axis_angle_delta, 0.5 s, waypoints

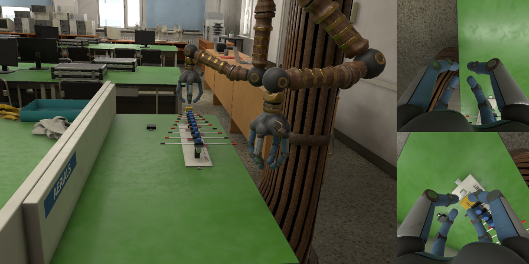R 430 -425 158, 0 -1 -100, -13 99 -1, 36, tips 0 -27 176, 31 0 178, 0 28 177, -31 0 178. L 120 474 164, 0 0 -100, 61 79 0, 36, tips 0 28 179, 28 0 179, 0 -28 179, -28 0 179. Base. Camera 339 1572 624, 1 -95 -31, -100 -3 4

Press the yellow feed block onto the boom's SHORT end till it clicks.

right position: 1.3 -9.1 2.6; rotation: 0.40 0.91 0.07 0.2; gripper: 4.6; thumb: 0.0 -0.6 0.3; index: 0.2 0.0 0.1; middle: 0.0 0.4 0.1; ring: -0.2 0.0 0.1
left position: 0.1 -0.1 0.0; rotation: 0.77 0.64 0.03 0.1; gripper: 3.6; thumb: 0.0 -0.1 -0.1; index: 0.0 0.0 0.0; middle: 0.0 0.0 0.0; ring: 0.1 0.0 0.0
base: 0.0 0.0 0.0
